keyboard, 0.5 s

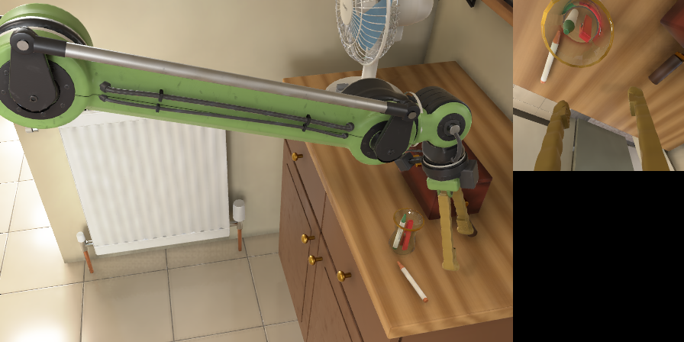R 352 713 613, 31 93 -18, 51 0 86, 80. Camera 784, 0 66 75, 100 0 0

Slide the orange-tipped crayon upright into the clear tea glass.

> a2 r16 s18 k1 q31 j1
